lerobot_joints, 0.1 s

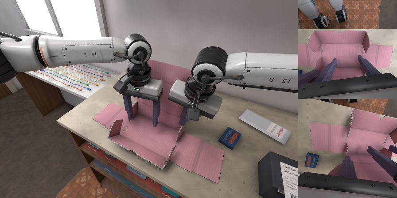R joints 103 18 -103 96 -92 73 -86, 505 -19 83, 26 8 -96, 26 95 14, 0. L joints 98 30 -98 92 -82 84 -127, 489 123 76, 0 -3 -100, 12 99 -3, 87. Torso joints 291. Base. Camera 151 20 469, 74 18 -65, 23 -97 0
{"right_j1.pos": 102.8, "right_j2.pos": 18.4, "right_j3.pos": -102.7, "right_j4.pos": 95.6, "right_j5.pos": -92.3, "right_j6.pos": 72.6, "right_j7.pos": -85.7, "right_grip.pos": 0, "left_j1.pos": 98.4, "left_j2.pos": 30.5, "left_j3.pos": -98.2, "left_j4.pos": 91.8, "left_j5.pos": -82.1, "left_j6.pos": 84.4, "left_j7.pos": -126.6, "left_grip.pos": 68, "t1.pos": 290.7, "forward.pos": 0.0, "left.pos": 0.0, "turn_left.pos": 0.0}

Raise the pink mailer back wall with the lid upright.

{"right_j1.pos": 102.0, "right_j2.pos": 18.2, "right_j3.pos": -103.4, "right_j4.pos": 95.2, "right_j5.pos": -93.0, "right_j6.pos": 72.1, "right_j7.pos": -85.7, "right_grip.pos": 0, "left_j1.pos": 101.0, "left_j2.pos": 35.3, "left_j3.pos": -96.4, "left_j4.pos": 94.7, "left_j5.pos": -79.1, "left_j6.pos": 85.4, "left_j7.pos": -108.2, "left_grip.pos": 41, "t1.pos": 290.4, "forward.pos": 0.0, "left.pos": 0.0, "turn_left.pos": 0.0}
